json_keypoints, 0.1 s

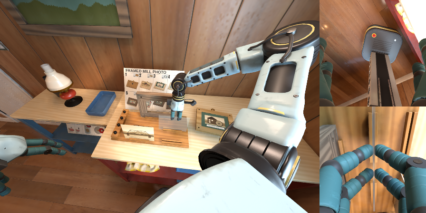R 367 -342 135, -7 6 -100, -73 67 9, 0, tips 19 -6 131, 19 9 131, -19 9 131, -19 -6 131. L 413 198 268, 0 0 -100, 22 -98 0, 112, tips 19 66 131, 19 -66 131, -19 -66 131, -19 66 131. Base. Head -36 46. Camera 118 -48 619, 55 -41 -73, -59 -81 0
{"right": {"points": [376.0, -348.8, 254.7, 374.8, -348.4, 134.3, 360.1, -335.0, 136.2], "thumb": [18.6, -6.0, 131.0], "index": [18.6, 8.8, 131.1], "middle": [-18.6, 9.1, 131.0], "ring": [-18.6, -6.1, 131.2]}, "left": {"points": [412.9, 198.0, 387.8, 427.1, 133.9, 267.6, 398.3, 262.5, 267.9], "thumb": [18.6, 66.1, 131.0], "index": [18.6, -66.1, 131.0], "middle": [-18.6, -66.1, 131.0], "ring": [-18.6, 66.1, 131.0]}, "base": [0.0, 0.0, 0.000], "head": [-0.633, 0.810]}

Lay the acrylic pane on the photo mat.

{"right": {"points": [375.0, -352.9, 281.8, 373.3, -352.2, 161.4, 358.6, -338.7, 163.4], "thumb": [18.6, 7.4, 124.5], "index": [18.6, -11.9, 120.2], "middle": [-18.6, -8.6, 121.2], "ring": [-18.6, 13.5, 120.3]}, "left": {"points": [412.6, 198.1, 387.9, 426.8, 134.1, 267.8, 398.1, 262.6, 268.0]}, "base": [-0.1, 0.2, 0.000]}
